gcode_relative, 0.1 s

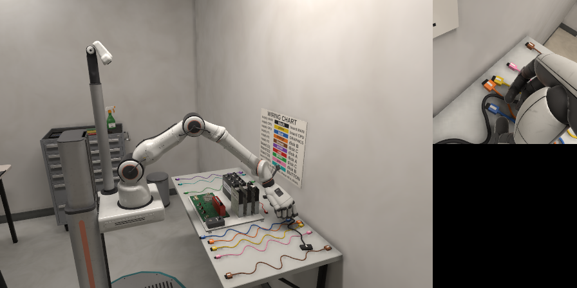R 796 -205 39, 24 18 -95, 26 -96 -12, 15, tips 24 41 154, 25 92 156, 9 62 105, -14 58 93, -30 56 84. Base. Camera 25 -1247 814, 33 90 -29, 94 -35 -1

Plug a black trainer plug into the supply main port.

G91 G1 X-0.2 Y-1.2 Z5.9 A-0.6 B0.4 C1.5 S24.2
M100 (thumb) -1.0 -5.0 0.0
M100 (index) -1.0 6.0 0.0
